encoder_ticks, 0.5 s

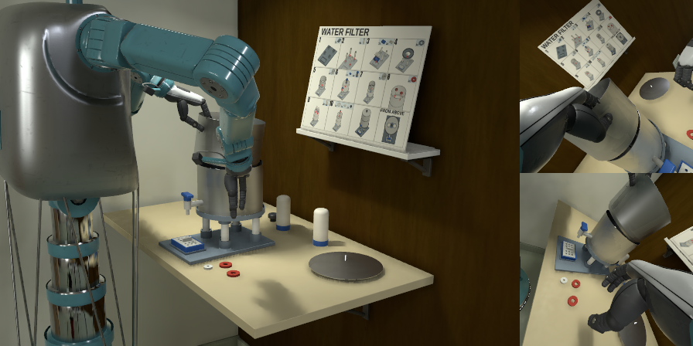R joints 81 73 -122 125 -141 23 -153, 329 -243 194, 0 0 -100, 64 77 0, 56, tips 15 11 124, 24 82 125, 6 82 125. L joints 45 20 -67 138 8 -104 59, 360 14 344, 19 -7 -98, -93 32 -20, 0, tips 24 -59 112, 21 -74 127, 3 -58 127. Torso joints 408. Base. Camera -395 -1468 618, 53 82 -23, 84 -54 1
2969,2884,661,3472,441,2306,313,56,15,11,124,24,82,125,6,82,125,2560,2278,1289,3620,2144,868,2717,0,24,-59,112,21,-74,127,3,-58,127,408,0,0,2048

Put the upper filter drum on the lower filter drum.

2968,2884,661,3471,438,2306,314,56,15,11,124,23,82,125,6,82,125,2559,2268,1271,3620,2117,865,2718,0,24,-79,94,22,-67,126,5,-44,121,408,0,0,2048
